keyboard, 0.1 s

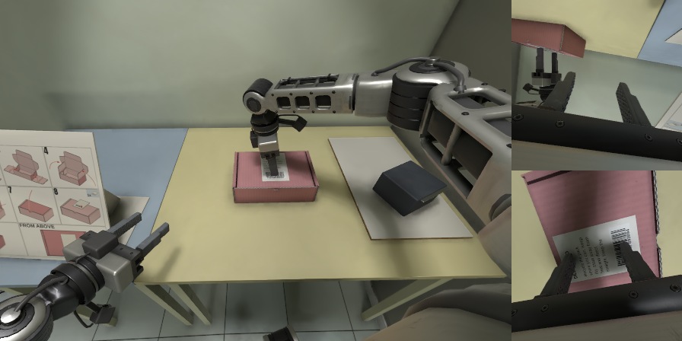R 52 421 448, 20 98 3, 1 3 -100, 66. L -219 386 224, 33 34 88, -94 0 35, 60. Base. Head -19 46. Camera 505, 0 71 70, 100 0 0

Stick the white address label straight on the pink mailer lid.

R> d4 r9 s4
